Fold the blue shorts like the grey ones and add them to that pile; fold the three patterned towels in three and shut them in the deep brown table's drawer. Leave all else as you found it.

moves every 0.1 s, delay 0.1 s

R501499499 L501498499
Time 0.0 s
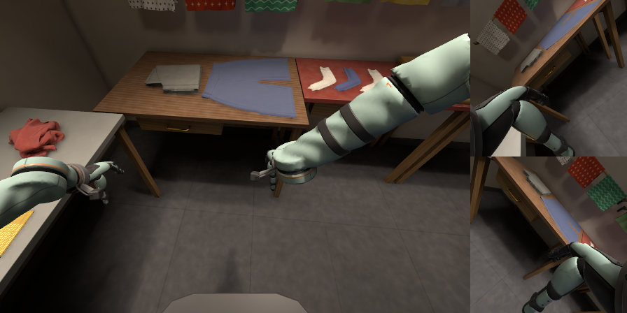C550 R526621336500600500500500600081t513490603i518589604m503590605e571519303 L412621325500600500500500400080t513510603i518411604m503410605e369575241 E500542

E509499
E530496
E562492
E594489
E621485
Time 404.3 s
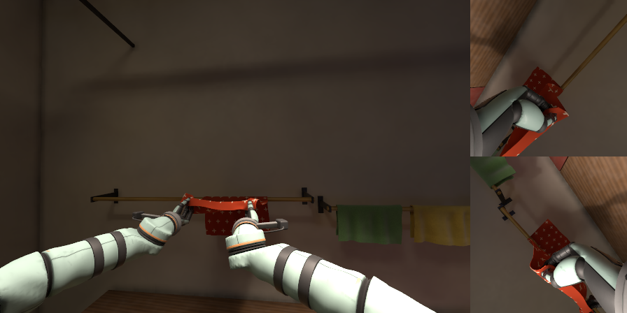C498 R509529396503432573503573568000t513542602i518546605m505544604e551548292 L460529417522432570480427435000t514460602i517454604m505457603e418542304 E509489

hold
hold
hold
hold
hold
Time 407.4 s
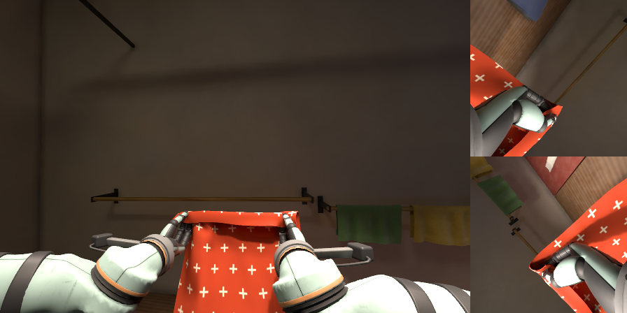C498 R526528354503437578502578562000t513542602i518546605m505544604e588545284 L471528364520438575484422440000t514460602i517454604m505457603e397527284 E509489

R518502479 L518501477
R519502479499500501500 L518501477499499501500
R520502479498501501500 L519502478498499501500
R519502481498501500500 L518502480498500500500e515490504
R516501484 L515502483499500500500
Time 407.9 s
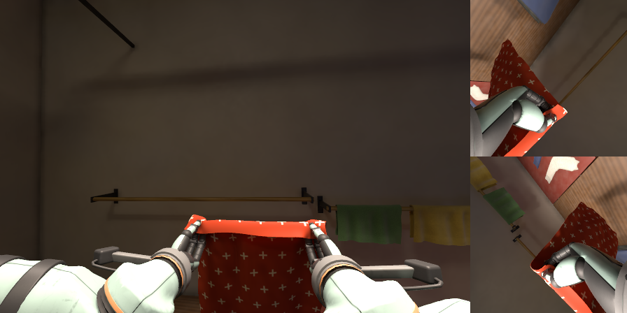C498 R536530343503440580502580560000t513542602i518546605m505544604e599545278 L481530352520440578486420442000t514460602i517454604m505457603e402523285 E509489

R512501487499500500500 L512501487
R509500491 L508501491499500500500
R504499495 L503500495
hold
hold
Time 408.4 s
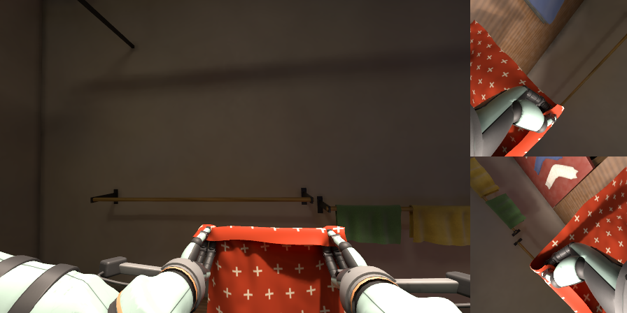C498 R541531339503441581502581559000t513542602i518546605m505544604e605545273 L485531347520441579486419443000t514460602i517454604m505457603e407520287 E509489

hold
E499511
E494536
E489569
E483601
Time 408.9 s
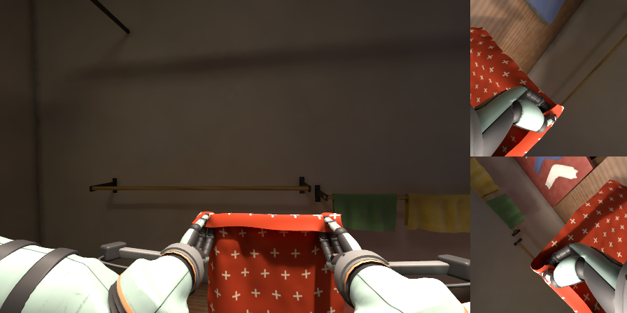C503 R539529339502441581501581559000t513542602i518546605m505544604e605544274 L484529346519441579486419443000t514460602i517454604m505457603e406518285 E508493

E480624
E479632
E480625
E483603
E489569
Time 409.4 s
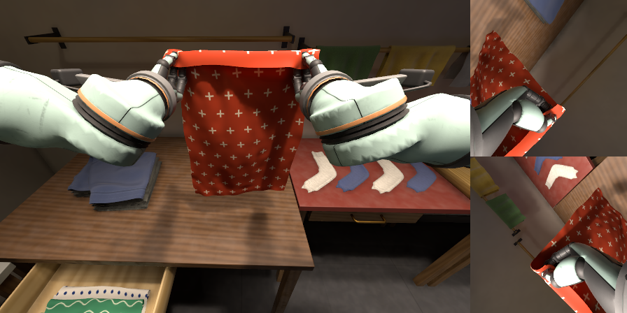C540 R527515345493441581495581559000t513542602i518546605m505544604e599529287 L471515346510441580493419442000t514460602i517454604m505457603e401504277 E502531

hold
hold
hold
hold
hold
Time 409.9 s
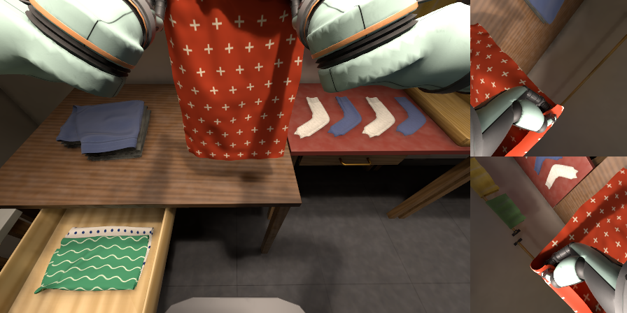C551 R524512348491441580493581558000t513542602i518546605m505544604e598526292 L468512347508441581494419442000t514460602i517454604m505457603e400501276 E500541

hold
hold
hold
hold
hold
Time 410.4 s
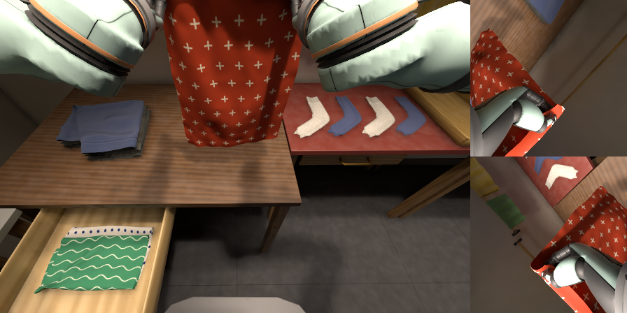C551 R524512348491441580493581558000t513542602i518546605m505544604e598526292 L468512347508441581494419442000t514460602i517454604m505457603e399501276 E500541

hold
hold
hold
hold
hold
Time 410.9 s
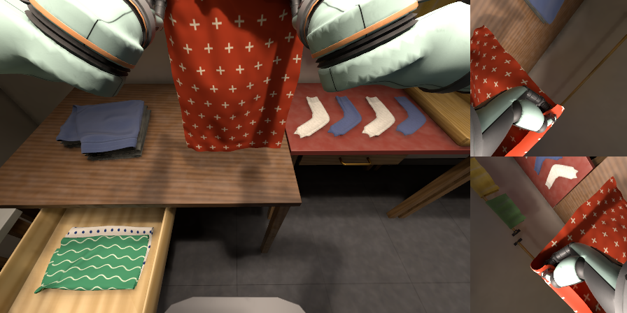C551 R524512348491441580493581558000t513542602i518546605m505544604e598526292 L468512347508441581494419442000t514460602i517454604m505457603e399501276 E500541

hold
hold
hold
hold
hold
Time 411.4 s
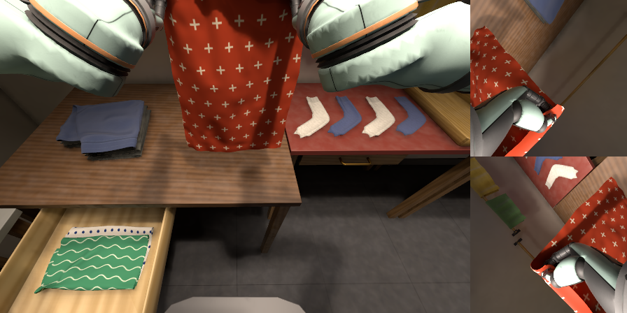C551 R524512348491441580493581558000t513542602i518546605m505544604e598526292 L468512347508441581494419442000t514460602i517454604m505457603e399501276 E500541

hold
hold
hold
hold
hold
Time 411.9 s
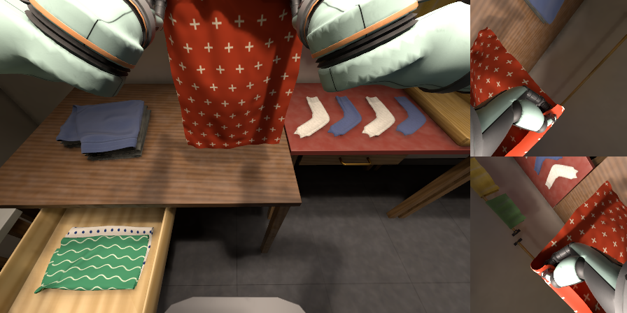C551 R524512348491441580493581558000t513542602i518546605m505544604e598526292 L468512347508441581494419442000t514460602i517454604m505457603e400501276 E500541

hold
hold
hold
hold
hold
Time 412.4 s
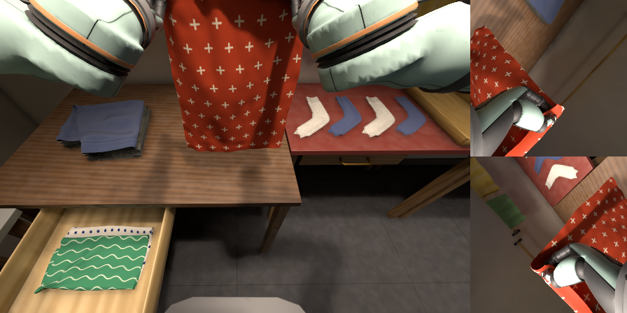C551 R524512348491441580493581558000t513542602i518546605m505544604e598526292 L468512347508441581494419442000t514460602i517454604m505457603e399501276 E500541

hold
hold
hold
hold
hold
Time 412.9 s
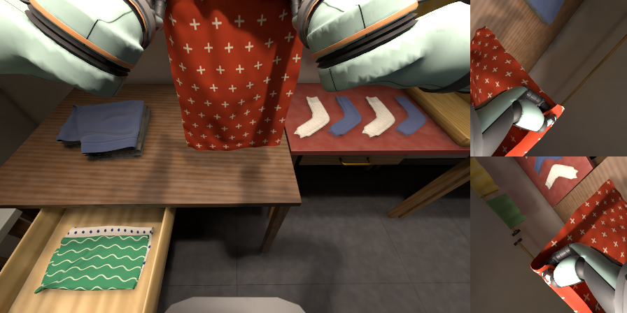C551 R524512348491441580493581558000t513542602i518546605m505544604e598526292 L468512347508441581494419442000t514460602i517454604m505457603e400501276 E500541

hold
hold
hold
R501504497499500500500 L500504497
R501511496498500500500 L500511495499500500500
R501518495498500500500 L500518494497500500500
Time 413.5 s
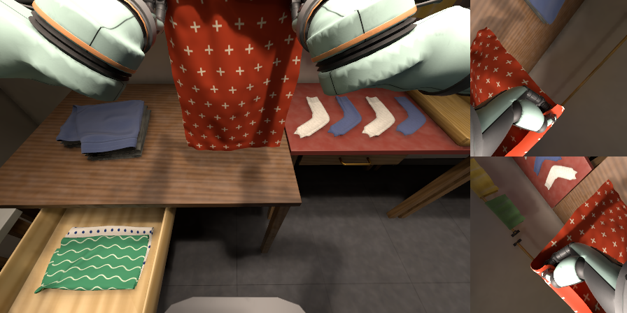C551 R524513347491442581493582558000t513542602i518546605m505544604e598526292 L468514347508442581494419442000t514460602i517454604m505457603e400501276 E500541

R501523495497500500500 L500522495496500500500
R501524496496500500500 L500523496496500500500
R501522499496500499500 L499523499496500501500
R501520505495500499500 L499520505496500501500
R501518512494500500500 L499518512495500500500
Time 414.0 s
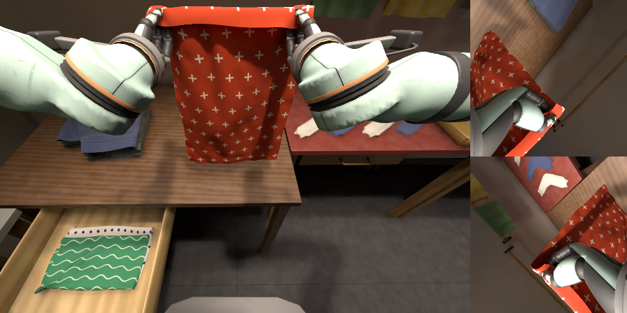C551 R524525346490447584494585553000t513542602i518546605m505544604e599531293 L468525346509447584495415447000t514460602i517454604m505457603e400504280 E500541

R501518517494500500500 L500518516494500500500e506505508
R500517518494500499500 L500517518494500501500
R500517518494500499500 L499516518494500501500
R501517517494500499500 L499517518494500501500
R501517517494500499500 L499517517494500501500
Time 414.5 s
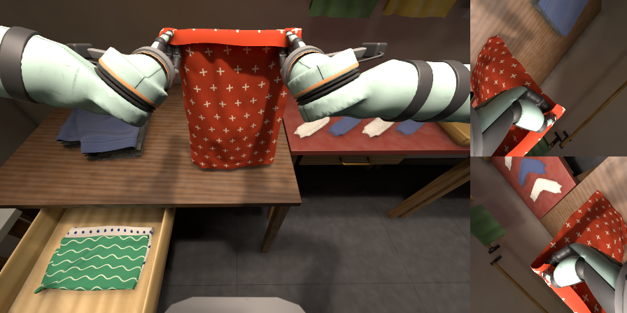C551 R524537357490457590495590542000t513542602i518546605m505544604e598536294 L468537356509457590496410457000t514460602i517454604m505457603e402507284 E500541

R501516517494500499500 L499517517494500500500
R500516517494500499500 L500517517494500500500
R500517517494500500500 L500517517494500501500t504473483
R501517517495500500500 L499517517494500501500
R501517517495500499500 L499517517495500500500
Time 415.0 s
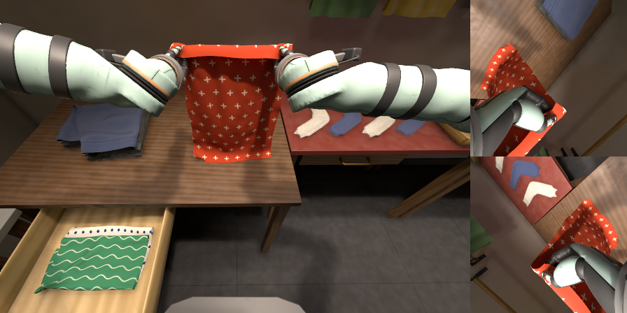C551 R524548367490468594496595532000t513542602i518546605m505544604e596539296 L468548366509468594497405468000t514460602i517454604m505457603e405511288 E500541

R501517517495500499500 L499517517495500500500
R501517517495500500500 L499517517495500501500
R500517517495500500500i498477488 L499517517495500501500
R501517517495500499500 L500517517496501500500
R501517517495499499500 L499517517496501500500
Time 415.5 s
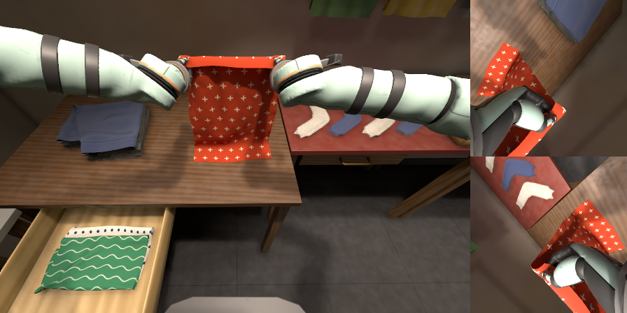C551 R524559377490477597497597523000t513541602i518546605m505544604e592543298 L468558376509476597498403476000t514460602i517454604m505457603e409516293 E500541

R500517517496499500500 L499517517495500501500e513507509
R500517517496500500500 L499517517495500501500
R501517517495500499500i498477487 L500517516495500500500
R501517516495500499500 L499517516495500500500
R501517516495500500500 L499517517495500501500
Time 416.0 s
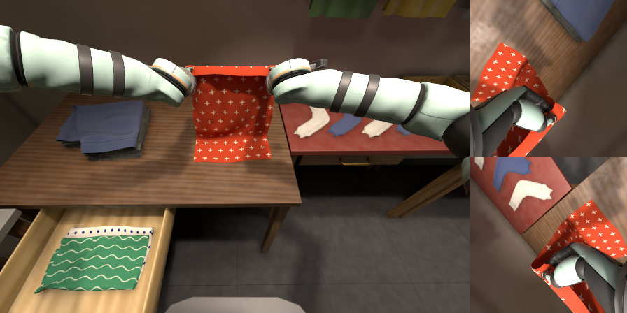C551 R524570387489485598498599515000t513541602i518545605m505543604e587547300 L468569386509485598498401485000t514460602i517454604m505457603e414521297 E500541

R501517517495500500500 L499517517495500501500
R501517517495500499500 L500517517495500500500
R501517517495500499500 L499517517495500500500
R500517516496500499500 L499517516496500501500
R500516514496500500500 L499515514496500501500
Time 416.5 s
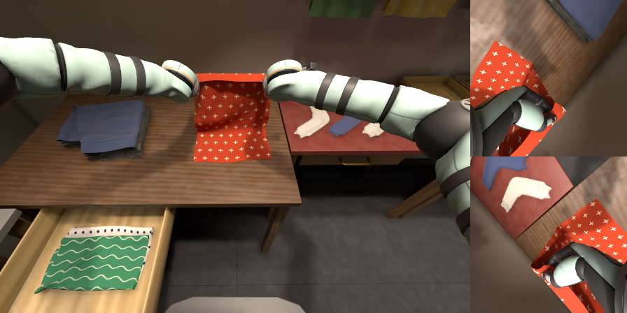C551 R524580397489494599500600506000t513541602i518545605m505543604e580550303 L468580397510495599500400495000t514460602i517454604m505457603e422527302 E500541

R501512513496500500500 L499513512496500500500
R501508509497500500500 L500509509
R501505505498500500500 L499505506499500500500
R501502502 L499501502499500500500
hold
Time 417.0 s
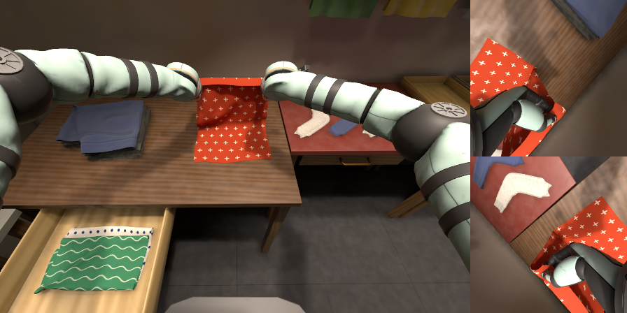C551 R524587403489500599500600500000t513541602i518546605m505542604e574553304 L468587402510500600500400500000t514460602i517454604m505457603e428532304 E500541

hold
hold
hold
R501498498 L499499498
R501498497 L499499497 B501500500
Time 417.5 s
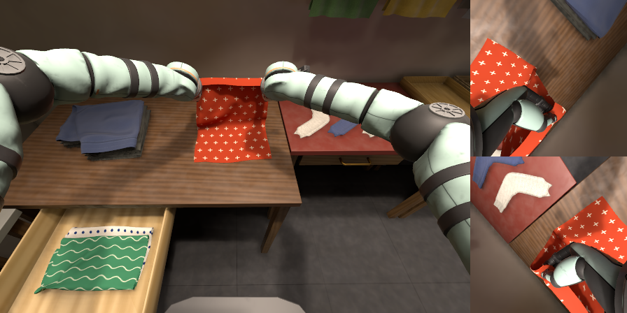C551 R524587403489500599500600500000t513541602i518546605m505542604e573553305 L468587403510500600500400500000t514460602i517454604m505457603e428532304 E500541

R501497496 L499498495 B502500500
R501498495 L500498495 B504500500
R501498494 L500499494 B505500500
R501498493 L500499493 B506500500
R500498491 L499498491 B507500500
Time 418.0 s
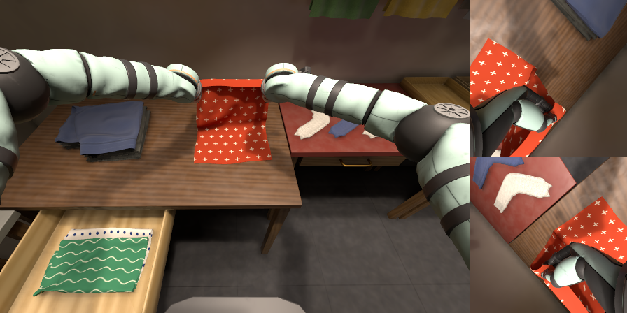C551 R524587401489500599500600500000t513541602i518546605m505542604e575553304 L468587401510500600500400500000t514460602i517454604m505457603e427532304 E500541

R501497490 L499498490 B509500501
R501497489 L499498489 B510500501
R501498489e505496499 L500499488 B510500500
R501498488 L500499487 B511500500
R501497486 L500497486 B512500500
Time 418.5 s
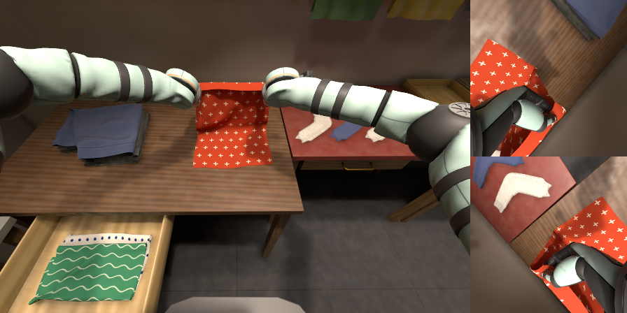C551 R524587396489500599500600500000t513541602i518546605m505542604e579552303 L468587395510500600500400500000t514460602i517454604m505457603e424530302 E500541

R501498485 L500498486 B513500500
R501498485 L500498485 B514500501
R501498485 L500498485 B515500501
R501498484 L500498484e497495498 B515501500
R501498483 L500498483 B516501500
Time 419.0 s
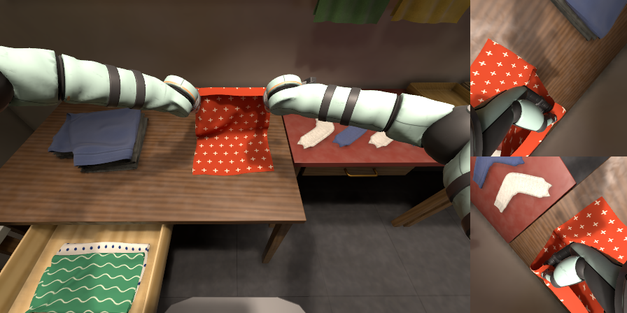C551 R525587388489500599500600500000t513541602i518546605m505542604e584551301 L468587388510500600500400500000t514460602i517454604m505457603e420528300 E500541

R501498482 L500498482 B516500500
R501498483 L500498483 B516500501
R502498483 L501498483 B516500501
R501498482 L500498483 B517500500
R501498482 L500498482 B517500500
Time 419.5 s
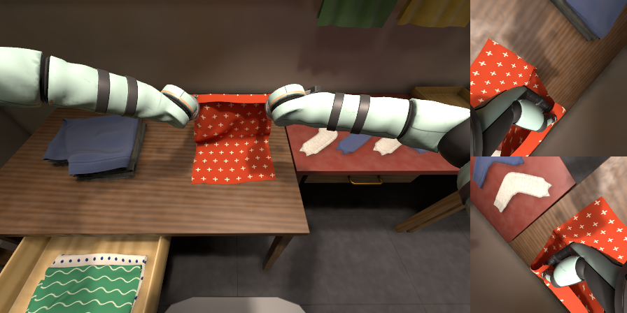C551 R525587379489500599500600500000t513541602i518546605m505542604e588551299 L469587379510500600500400500000t514460602i517454604m505457603e416526299 E500541

R501498483500501500500 L500498483 B516500501
R501498483 L500498483 B516500501
R501498482 L500497482 B516500500
R501498483 L500498483 B516500500
R501498484 L500498484 B515500500
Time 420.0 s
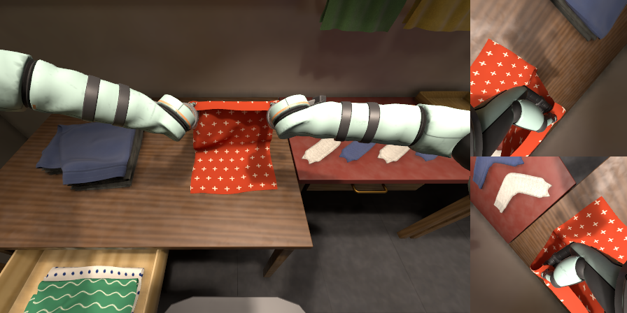C551 R525587370490500599500600500000t513541602i518546605m505542604e592551297 L469587370510500600500400500000t514460602i517454604m505457603e413524297 E500541

R501498484 L500498485 B515500501
R501498484 L500498485500501500500 B514500501
R501498486 L500498486 B513500500
R501498486 L500498486 B513500500
R501498487 L500498487 B512500500
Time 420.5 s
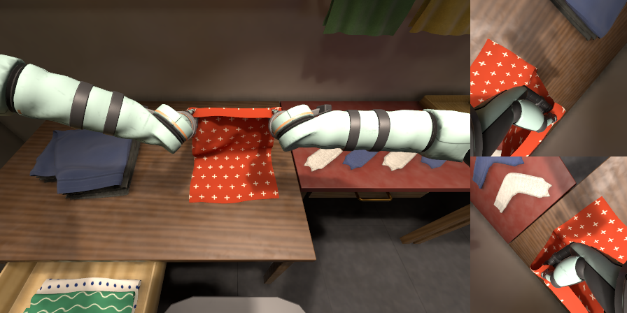C551 R526587362490500599500600500000t513541602i518546605m505542604e595551296 L469587362511500599500400500000t514460602i517454604m505457603e411523296 E500541

R501498489 L500499488 B510500500
R501498489 L500499489 B510501501
R500498489 L500498490 B509501501
R500499492 L499498492 B507500500
R501498492 L499498492 B506500500
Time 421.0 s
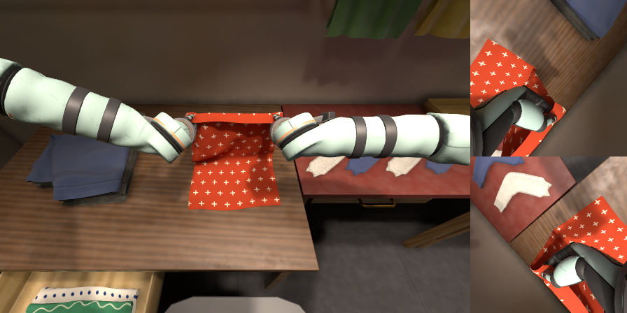C551 R526587357490500599500600500000t513541602i518546605m505542604e596551295 L469587357511500599500400500000t514460602i517454604m505457603e410523296 E500541

R501498493 L500498493 B505500500
R500498495 L500498495 B504500500
R500498496 L500499496 B503500500
hold
hold
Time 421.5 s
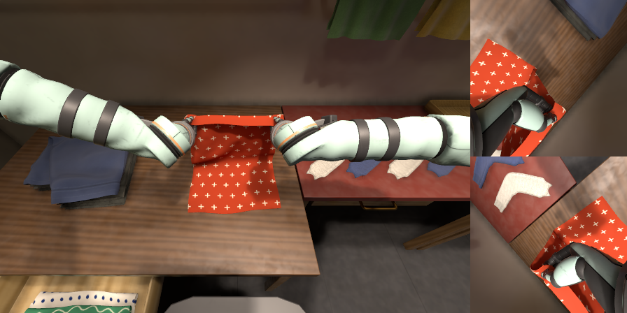C551 R526587355490500599500600500000t513541602i518546605m505542604e597551295 L469587355511500599500400500000t514460602i517454604m505457603e409523296 E500541

hold
hold
hold
hold
hold
hold
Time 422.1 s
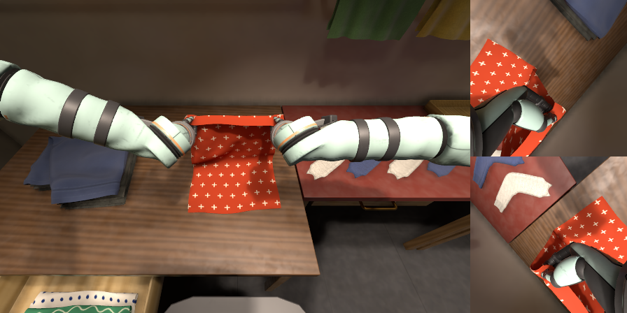C551 R526587355490500599500600500000t513541602i518546605m505542604e597551296 L469587355511500599500400500000t514460602i517454604m505457603e410523296 E500541

hold
hold
hold
hold
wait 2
R500501502 L500501502
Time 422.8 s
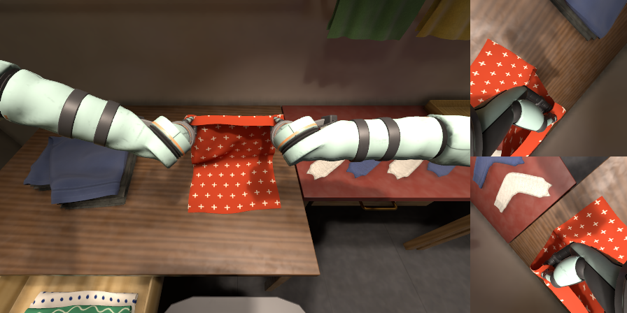C551 R526587355490500599500600500000t513541602i518546605m505542604e597551296 L469587355511500599500400500000t514460602i517454604m505457603e410523296 E500541

R500504507499500500500 L500504506499500500500
R500508512497500500500 L499508510497500500500
R500511516496501500500 L498512513496500500500
R500512518497501500500 L499513515497499501500
R500513518497500499500 L499513515497499501500
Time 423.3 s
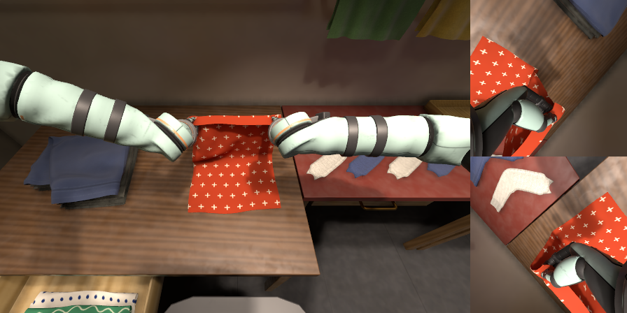C551 R526592361491504599500600496000t513542602i518546605m505542604e595552297 L469592360510504599500400504000t514460602i517454604m505457603e411525297 E500541

R501513517496500499500 L499513515496500500500
R501513516496501500500 L499513515496500500500
R501513516497501500500 L499513515496499500500
R501513517497500500500 L499514515497500500500
R501513517496500500500 L499514515497500500500
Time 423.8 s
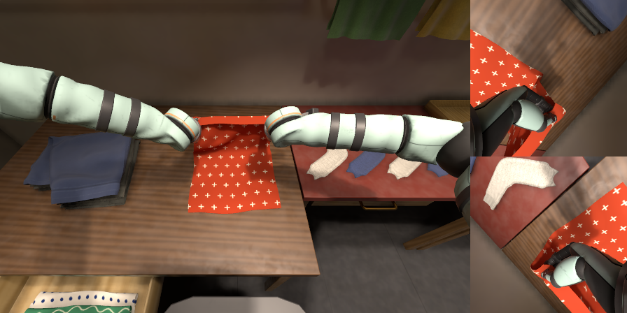C551 R526601371492511599501599489000t513542602i518546605m505542604e590555299 L469600369509511599501401511000t514460602i517454604m505457603e415530300 E500541

R501514516496500500500 L499514515496500501500
R501514516496500500500 L499514516496500501500
R501514516496500499500 L499514516496500500500
R501514516496500499500 L499515515496500500500
R501514515496500500500 L499515515496500500500
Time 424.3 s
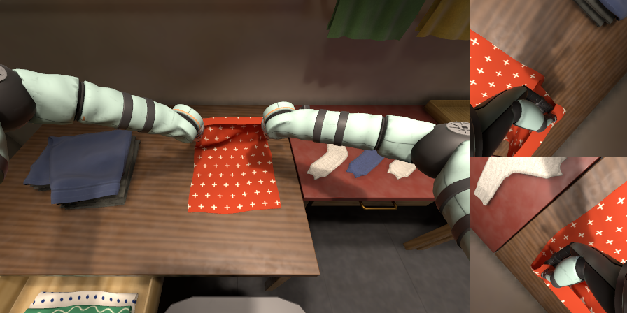C551 R526610381492519598502598482000t513542602i518546605m505542604e584559301 L469609378509518598502402518000t514460602i517454604m505457603e421535303 E500541

R501513513497500500500 L499513514497500500500
R501511511497500500500 L500511512497500501500
R501508508 L500508508
R501505505499500500500 L499505505499500500500
R501502502
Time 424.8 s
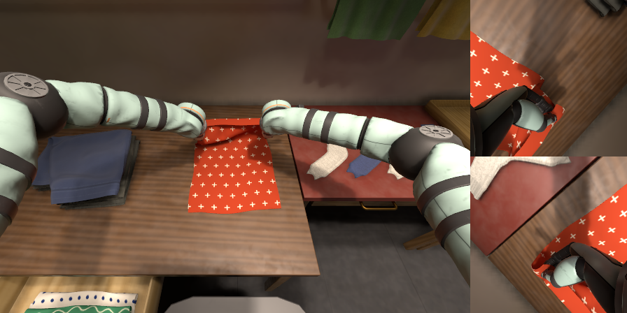C551 R526617387492524597502597476000t513542602i518546605m505542604e577562302 L469617385508523597503403523000t514460602i517454604m505457603e427541305 E500541

hold
L499498499
hold
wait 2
R501500496498500500500 L499501495498500500500
R501502492496500499500 L499503490496500500500
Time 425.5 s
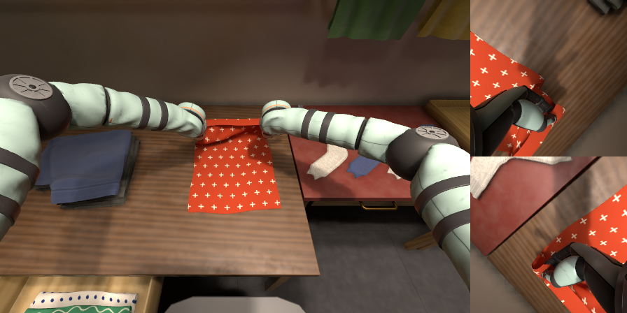C551 R526617388492524597501597476000t513542602i518546605m505542604e576563303 L469617386509524597502403524000t514460602i517454604m505457603e428542305 E500541

R500505487493500499500 L498506485493500501500
R500508483491500499500 L498508481491500501500
R501510481491500499500 L499509479491500501500
R501510481491500499500 L499510479491500501500
R500510482491500499500 L499510480491500501500i499521489
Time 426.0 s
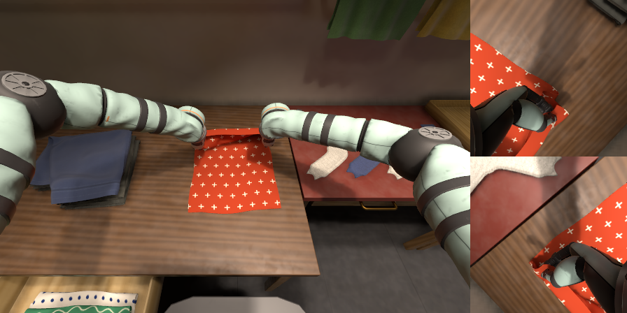C551 R526623380492538592503593462000t513542602i518546605m505542604e577563302 L469623377508538592504407537000t514460602i517454604m505457603e427540305 E500541

R500510481491500500500 L499510480491500501500e502500500
R501510480492500500500 L499510479492500501500
R501510480493500499500 L499510479493500500500m500508496
R501511480493500499500 L499511479494500500500
R501511481494500499500 L499511480494500501500
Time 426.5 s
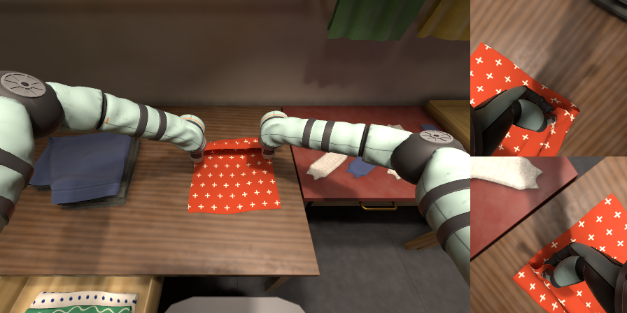C551 R525630370492551586504586449000t513542602i518546605m505542604e579564302 L469630366508551586505414550000t514460602i518454604m505457603e426540305 E500541

R501510483495500500500 L499510482494500501500
R501508485495500500500 L499509484495500500500
R501505487496500499500 L499506488496500500500
R501503490497500499500 L499504491
R501501495 L499501494499500500500
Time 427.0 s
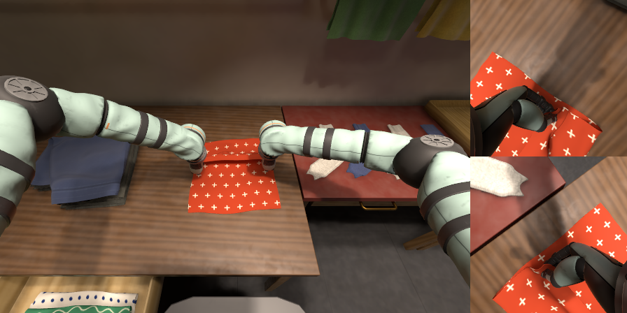C551 R525635361493558581505582442000t513542602i518546605m505542604e580566301 L469635358507558581506418558000t514460602i518455604m506457603e425542305 E500541

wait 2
L499499499
hold
L499497498500499500500
R501498498 L499496496
L499496494500498500500
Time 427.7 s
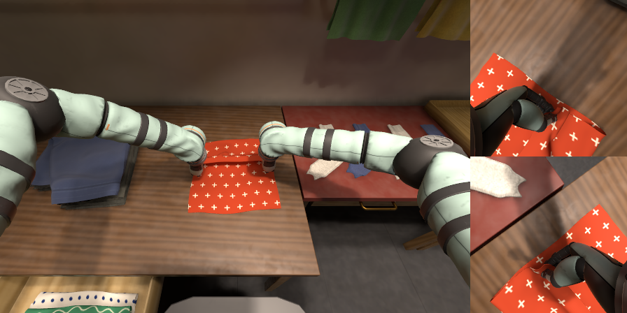C551 R525636361493559581505581442000t513542602i518546605m505542604e580566301 L469636357507558581505419558000t514460602i518455604m506457603e425542305 E500541

R501498498 L498496492500498500500
R501498497 L498497491500498500500
L498498492500498500500
R501498498 L498500493500498500500
L498501493
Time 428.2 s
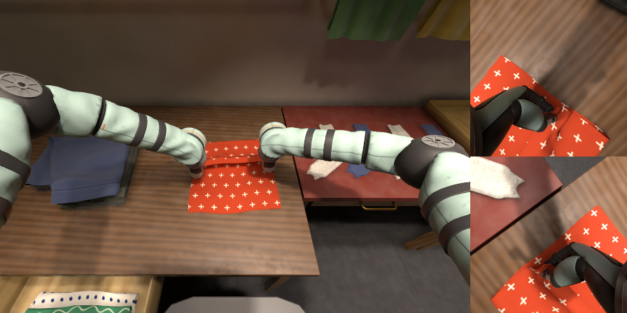C551 R525636360493559581505581442000t513542602i518546605m505542604e581566301 L469635354504558581503419558000t514460602i518455604m506457603e425540305 E500541

R502499499 L498501494
R502499499 L498500496
L499499497500499500500
L499499498
hold
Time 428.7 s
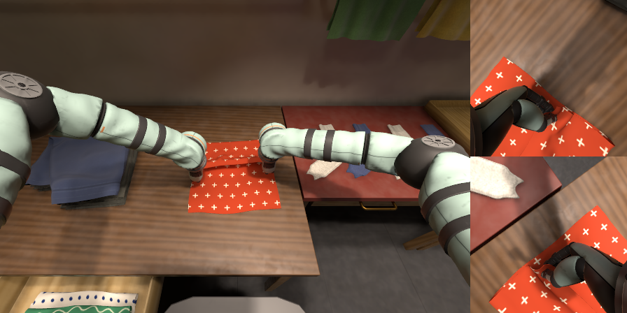C551 R525636360493559581505581441000t513542602i518546605m505542604e581566301 L468636352503558581502419558000t514460602i518455604m506457603e425540305 E500541

hold
R501498496 L498498496
R501498493 L498498494t504473483
R502498494t503519489i498482491m499495496 L498498495t502480489i499516492m498506497
R502498496t501503498i499493497m499501499 Lt500496498i499505498m498500500
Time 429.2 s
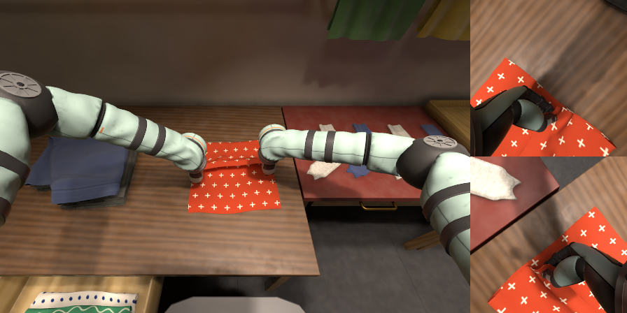C551 R525636358493559581505581442000t513542602i518546605m504542604e582566300 L468636351503558581502419558000t514460602i518455604m506457603e425540305 E500541

R502498498t500489502i500503500m499507501 L499498498t499509502i500497501m499494502
Rt500487503i500504500m500508502 Lt500511502i502496501m500493501
Rt500486503i499505500m500507502 Lt500511502i501496501m500495501
Rm501504501 Lt500506501
Rt500498500i500501500m500501500 Lt500502500i500499500m500499500
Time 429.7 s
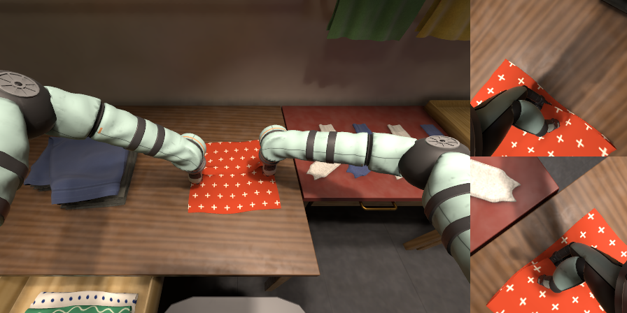C551 R526636357493559581505581441009t513529604i518550605m503550605e582565300 L468636350503559581502419558008t512471604i518450605m504450605e424540304 E500541

Rt500499500i500502501m500502500 Lt500502500i500498500m500498500
R500497499m500501500 L500498499
Rt500498500i500503500m500503500 L500497499t500502500i500497500m500498500
R500497499t500497500i500503500m500503500 Lt500503500i500497500m500497500
Li500497500
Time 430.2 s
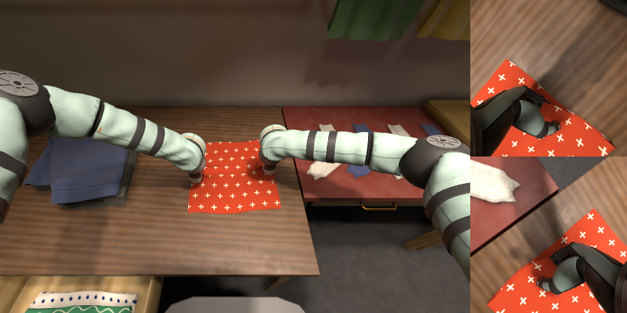C551 R526636357493559581505581441014t513526605i518553606m503553605e582565300 L468635350503559581502419558014t512474604i518448606m504448605e424540304 E500541

L500498499
R500498499t500498500i500502500m500501500 Lt500502500i500498500m500498500
Rt500497500m500502500 Lt500502500i500498500m500498500
Rt500498500
hold
R500498498t500499500i500501500 L500498497t500501500i500499500m500499500
R500498493 L500498493e504498501
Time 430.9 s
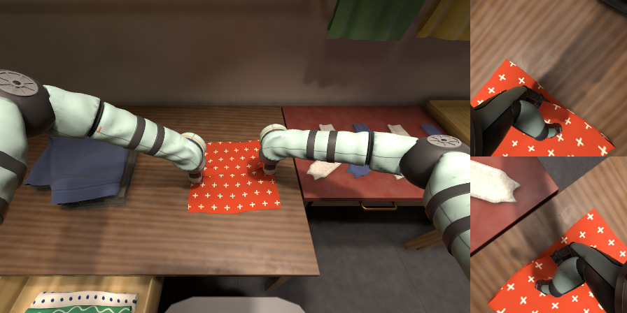C551 R526635357493559581505581441022t512522604i518556606m503557606e582565300 L468635350503559581502419558021t512477604i518444606m504444606e424540304 E500541

R500498487m500501500 L500498488t501501500
R500499483 L500498483
R500499482t500499500i500501500m500501500 L500498482t500502500i500499500m500499500
R500498484 L499498483
R500496486t501498500i500502500m500502500 L499497486t500502500i500498500m500498500
